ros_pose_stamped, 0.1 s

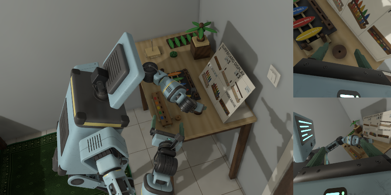R 361 -278 436, 33 94 -7, 86 -33 -39, 110. L 640 49 69, 51 45 -73, 66 -75 0, 82. Base. Camera 191 -958 1379, 9 66 -74, 96 -25 -10
right_pose: {position: {x: 0.3611, y: -0.2780, z: 0.4360}, orientation: {x: -0.668, y: -0.297, z: -0.465, w: 0.499}}
right_gripper: {position: 0.1100}
left_pose: {position: {x: 0.6397, y: 0.0495, z: 0.0690}, orientation: {x: -0.870, y: -0.329, z: -0.344, w: 0.129}}
left_gripper: {position: 0.0820}
base: {forward: 0.0000, left: 0.0000, turn_left: 0.000}

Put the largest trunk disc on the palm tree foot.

right_pose: {position: {x: 0.3609, y: -0.2779, z: 0.4363}, orientation: {x: -0.669, y: -0.296, z: -0.464, w: 0.499}}
left_pose: {position: {x: 0.6474, y: 0.0523, z: 0.0464}, orientation: {x: -0.869, y: -0.334, z: -0.343, w: 0.129}}
base: {forward: -0.0001, left: 0.0001, turn_left: 0.000}
